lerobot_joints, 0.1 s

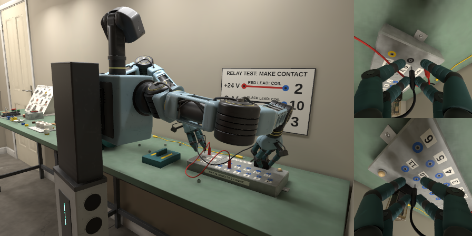R joints 116 100 -119 110 -80 67 38, 427 -412 95, 30 31 -90, -85 52 -11, 24, tips 19 -20 131, 19 20 131, -19 12 132, -19 -11 133. L joints 116 -2 -114 108 -98 49 152, 381 -131 96, 32 -28 -91, 78 62 8, 24, tips 19 20 131, 19 -20 131, -19 -12 132, -19 10 133. Torso joints 682. Base. Camera -397 -794 413, 68 71 -19, 72 -69 2
{"right_j1.pos": 115.6, "right_j2.pos": 100.0, "right_j3.pos": -118.9, "right_j4.pos": 110.4, "right_j5.pos": -80.4, "right_j6.pos": 67.2, "right_j7.pos": 38.4, "right_grip.pos": 21, "right_thumb_x.pos": 18.6, "right_thumb_y.pos": -19.7, "right_thumb_z.pos": 131.1, "right_index_x.pos": 18.6, "right_index_y.pos": 20.5, "right_index_z.pos": 131.0, "right_middle_x.pos": -18.6, "right_middle_y.pos": 12.3, "right_middle_z.pos": 132.3, "right_ring_x.pos": -18.6, "right_ring_y.pos": -10.6, "right_ring_z.pos": 132.6, "left_j1.pos": 115.9, "left_j2.pos": -1.7, "left_j3.pos": -114.5, "left_j4.pos": 107.5, "left_j5.pos": -97.6, "left_j6.pos": 49.1, "left_j7.pos": 152.1, "left_grip.pos": 22, "left_thumb_x.pos": 18.6, "left_thumb_y.pos": 20.2, "left_thumb_z.pos": 131.1, "left_index_x.pos": 18.6, "left_index_y.pos": -20.3, "left_index_z.pos": 130.9, "left_middle_x.pos": -18.6, "left_middle_y.pos": -12.3, "left_middle_z.pos": 132.2, "left_ring_x.pos": -18.6, "left_ring_y.pos": 10.3, "left_ring_z.pos": 132.5, "t1.pos": 682.3, "forward.pos": 0.0, "left.pos": 0.0, "turn_left.pos": 0.0}

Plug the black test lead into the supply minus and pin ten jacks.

{"right_j1.pos": 115.1, "right_j2.pos": 99.9, "right_j3.pos": -119.2, "right_j4.pos": 110.2, "right_j5.pos": -80.3, "right_j6.pos": 66.7, "right_j7.pos": 38.2, "right_grip.pos": 22, "right_thumb_x.pos": 18.6, "right_thumb_y.pos": -19.7, "right_thumb_z.pos": 131.1, "right_index_x.pos": 18.6, "right_index_y.pos": 19.8, "right_index_z.pos": 131.0, "right_middle_x.pos": -18.6, "right_middle_y.pos": -2.9, "right_middle_z.pos": 125.8, "right_ring_x.pos": -18.6, "right_ring_y.pos": 5.0, "right_ring_z.pos": 126.1, "left_j1.pos": 115.4, "left_j2.pos": -1.8, "left_j3.pos": -114.9, "left_j4.pos": 107.5, "left_j5.pos": -98.4, "left_j6.pos": 48.6, "left_j7.pos": 152.6, "left_grip.pos": 22, "left_thumb_x.pos": 18.6, "left_thumb_y.pos": 19.8, "left_thumb_z.pos": 131.5, "left_index_x.pos": 18.6, "left_index_y.pos": -19.7, "left_index_z.pos": 131.4, "left_middle_x.pos": -18.6, "left_middle_y.pos": 3.8, "left_middle_z.pos": 125.5, "left_ring_x.pos": -18.6, "left_ring_y.pos": -5.2, "left_ring_z.pos": 126.1, "t1.pos": 682.4, "forward.pos": 0.0, "left.pos": 0.0, "turn_left.pos": 0.0}
